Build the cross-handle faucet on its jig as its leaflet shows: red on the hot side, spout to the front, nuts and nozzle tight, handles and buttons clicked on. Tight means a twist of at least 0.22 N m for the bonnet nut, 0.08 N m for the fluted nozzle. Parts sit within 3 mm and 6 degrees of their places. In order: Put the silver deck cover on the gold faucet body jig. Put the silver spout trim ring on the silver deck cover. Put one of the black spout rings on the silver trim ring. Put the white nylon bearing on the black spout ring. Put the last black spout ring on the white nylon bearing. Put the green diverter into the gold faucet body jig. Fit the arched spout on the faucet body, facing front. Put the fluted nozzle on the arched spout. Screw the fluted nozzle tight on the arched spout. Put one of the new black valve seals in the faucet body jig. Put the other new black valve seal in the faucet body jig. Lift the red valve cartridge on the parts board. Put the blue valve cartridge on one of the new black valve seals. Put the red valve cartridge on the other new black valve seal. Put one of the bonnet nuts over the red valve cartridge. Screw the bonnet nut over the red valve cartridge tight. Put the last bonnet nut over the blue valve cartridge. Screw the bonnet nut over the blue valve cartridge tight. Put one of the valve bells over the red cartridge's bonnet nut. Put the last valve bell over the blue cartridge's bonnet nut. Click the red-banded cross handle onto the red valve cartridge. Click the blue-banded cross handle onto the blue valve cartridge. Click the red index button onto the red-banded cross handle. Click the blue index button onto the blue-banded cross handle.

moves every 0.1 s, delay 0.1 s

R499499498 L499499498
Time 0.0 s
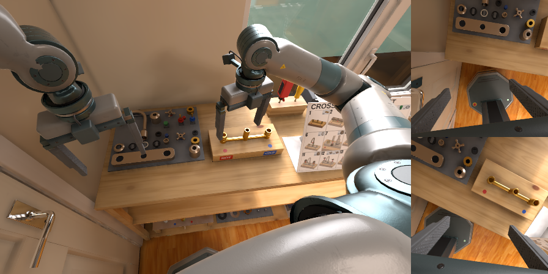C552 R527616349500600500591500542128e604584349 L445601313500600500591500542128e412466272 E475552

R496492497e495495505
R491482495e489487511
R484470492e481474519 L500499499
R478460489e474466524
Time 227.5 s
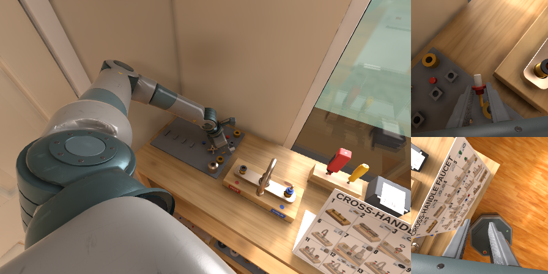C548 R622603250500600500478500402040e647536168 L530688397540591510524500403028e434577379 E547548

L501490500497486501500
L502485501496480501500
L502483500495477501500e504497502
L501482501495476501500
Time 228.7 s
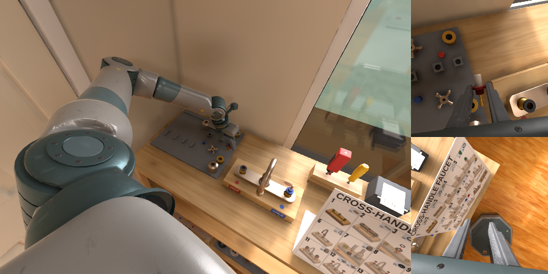C548 R622603250500600500478500402040e647536168 L531677395530595507574482435028e435574380 E547548

L503493486478486499500
L503493486478486498500
L503492486478486498500
L502492486478487498500
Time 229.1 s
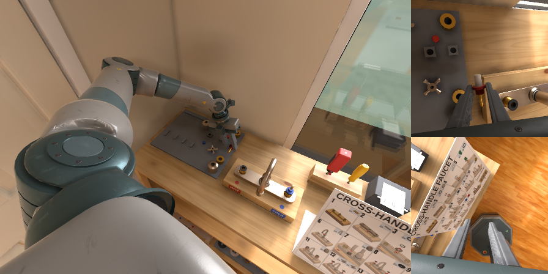C548 R622603250500600500478500402040e647536168 L532676391531594490582468453028e436575380 E547548

L503492486478487498500
L503492487478487498500
L503492487478486499500
L503491487479486499500
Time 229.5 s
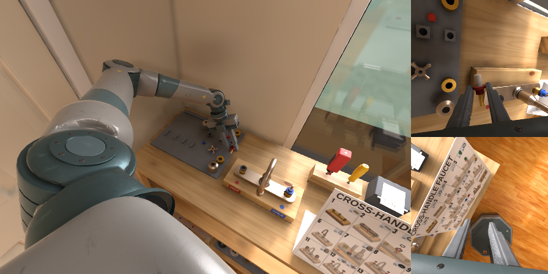C548 R622603250500600500478500402040e647536168 L533673387536588470587457478028e436576380 E547548

L504491487479486499500
L504491487479487498500
L503491487478487498500
L504490488478487498500
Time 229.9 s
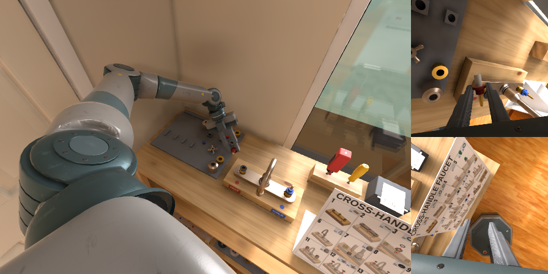C548 R622603250500600500478500402040e647536168 L534671383542580457589454501028e437579379 E547548

L503491487478486498500
L504491488478486498500
L503493487478486499500
L504493487478486498500
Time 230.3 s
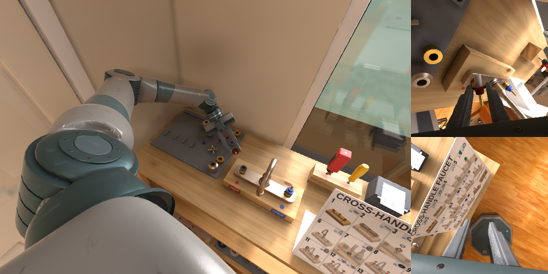C548 R622603250500600500478500402040e647536168 L535668379551567446586455525028e436583377 E547548

L504494487478486499500
L505494487478486498500e500513495
L504494487478487498500
L504494487479487498500
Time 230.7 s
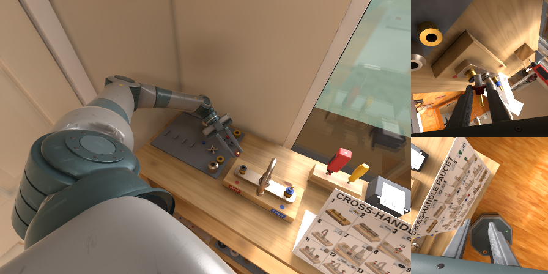C548 R622603250500600500478500402040e648536168 L537667376560553440580463548028e435587376 E547548

L504494488479487499500
L504494488478486499500
L504494489478486499500
L504494489478486498500
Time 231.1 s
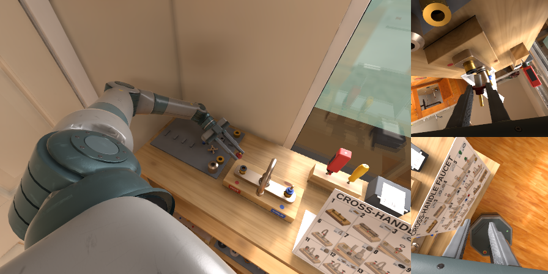C548 R622603250500600500478500402040e647536168 L538665372569538439571476566028e434591374 E547548

L504495489479486498500
L506496489479486498500
L508498488480487498500
L512504487485491499500
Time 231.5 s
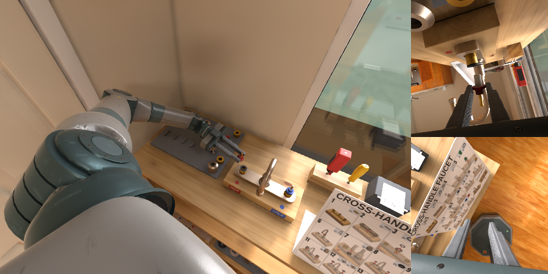C548 R622603250500600500478500402040e648536168 L540664369579523443560492580028e431595371 E547548

L515508487
L513508489
L508505493499499500500
hold
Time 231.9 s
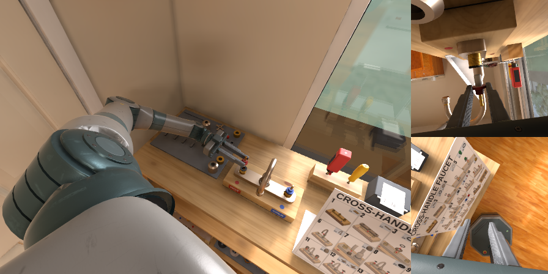C548 R622603250500600500478500402040e648536168 L544666365582516446555500583028e432601368 E547548

hold
hold
hold
L499502499
L499505499
